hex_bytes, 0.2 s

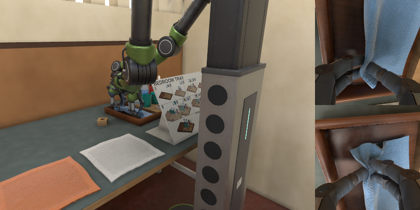R -236 403 1206, 16 97 17, 64 -23 73, 1, tips 0 -7 142, 12 11 145, -12 11 145. L -109 402 1095, 15 97 17, 65 -23 73, 0, tips 0 6 142, 12 -10 144, -12 -11 145. Base. Camera 448, 0 31 95, 100 0 0

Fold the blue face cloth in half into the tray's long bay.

8027FB80E800800800FFF8008008008008008008008008008067FD810800800800FFF80080080080080E80280080F7FA800800800
